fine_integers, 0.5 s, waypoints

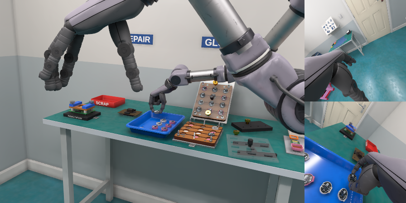R 520 -593 57, 1 -1 -100, 89 -47 1, 12, tips 15 27 124, 22 65 125, 5 44 71, -11 40 63, -27 37 57. L 580 258 348, 0 0 -100, -100 0 0, 96, tips 15 12 123, 26 -105 124, 5 -106 125, -16 -106 122, -40 -102 103. Base. Camera 475 636 421, 6 -97 -25, -100 -7 4
51990,-59273,5687,26816,16200,22,1200,1507,2740,12407,2207,6504,12532,500,4376,7111,-1139,4025,6255,-2702,3727,5681,58020,25840,34798,22204,-22217,21,9600,1501,1199,12308,2592,-10544,12443,500,-10621,12529,-1612,-10635,12168,-3973,-10203,10318,0,0,0

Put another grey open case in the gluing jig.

41238,-54116,7200,26789,16362,38,0,1594,3805,12165,2105,5433,12235,500,4383,6601,-1146,4141,5718,-2704,3726,5373,57933,25842,34748,22206,-22217,8,9600,1500,1199,12308,2592,-10544,12443,500,-10621,12529,-1612,-10635,12168,-3973,-10203,10318,-3,23,-1
